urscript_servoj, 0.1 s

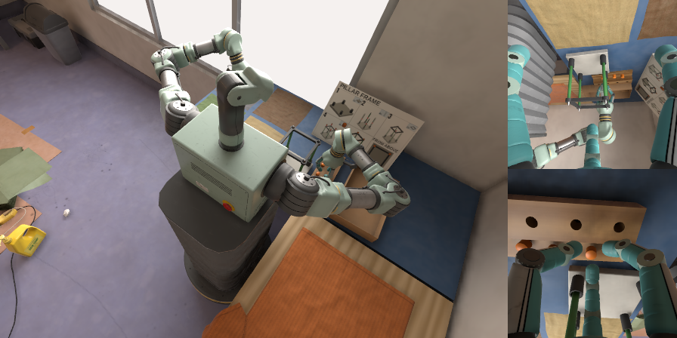R joints 62 48 -78 113 -144 108 52, 435 -232 869, 0 1 -100, -92 40 1, 28, tips 0 -22 146, 19 11 147, -19 11 147. L joints 72 58 -63 103 -101 103 31, 453 230 1051, -10 -54 -84, 93 26 -27, 142, tips 0 82 147, 71 -41 147, -71 -41 147. Torso joints 415. Base. Camera -314 -267 1875, 47 26 -85, 58 -81 7
servoj([1.0897, 0.8335, -1.3537, 1.9641, -2.5213, 1.8851, 0.9019]) # right
rq_move(206) # right
set_thumb([0.000, -0.022, 0.146]) # right
set_index([0.019, 0.011, 0.147]) # right
set_middle([-0.019, 0.011, 0.147]) # right
servoj([1.2639, 1.0209, -1.0951, 1.7953, -1.7586, 1.7991, 0.5457]) # left
rq_move(0) # left
set_thumb([0.000, 0.082, 0.147]) # left
set_index([0.071, -0.041, 0.147]) # left
set_middle([-0.071, -0.041, 0.147]) # left
set_torso([0.415])
set_base([0.000, 0.000, 0.0000])

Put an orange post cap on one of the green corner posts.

servoj([1.0725, 0.7987, -1.3632, 1.9565, -2.5462, 1.8790, 0.9331]) # right
rq_move(205) # right
set_base([0.000, 0.000, 0.0001])
